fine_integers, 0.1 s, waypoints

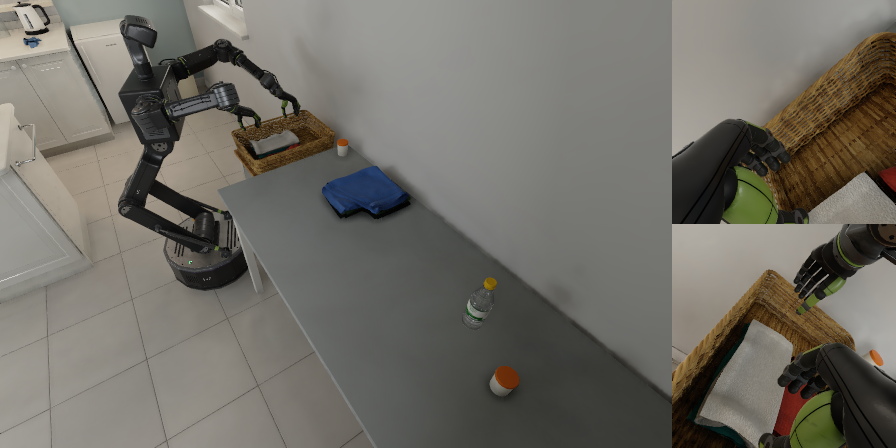R 398 99 912, 8 2 -100, 94 32 8, 52, tips 15 13 124, 21 80 126, 4 80 126, -13 81 122, -28 83 109. L 621 189 910, -3 -1 -100, -96 -29 3, 49, tips 15 -15 125, 21 -79 126, 4 -79 126, -13 -79 122, -28 -82 109. Base. Camera 547 -1613 1811, 12 70 -70, 98 -19 -2
39767,9865,91170,18006,25071,889,5178,1526,1345,12428,2069,8012,12583,424,8036,12577,-1282,8107,12175,-2788,8316,10943,62068,18901,90974,25053,-18509,-255,4941,1480,-1462,12461,2079,-7912,12564,377,-7895,12562,-1290,-7946,12180,-2752,-8212,10934,0,0,0

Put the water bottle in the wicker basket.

40095,9203,92457,18068,25104,728,8136,1530,-169,12417,2066,9467,12564,425,9524,12565,-1201,9554,12156,-2677,9449,10740,62055,18837,92625,25113,-18362,-308,5897,1487,-963,12458,2078,-8394,12560,379,-8375,12559,-1287,-8418,12177,-2742,-8637,10924,-6,-32,-3
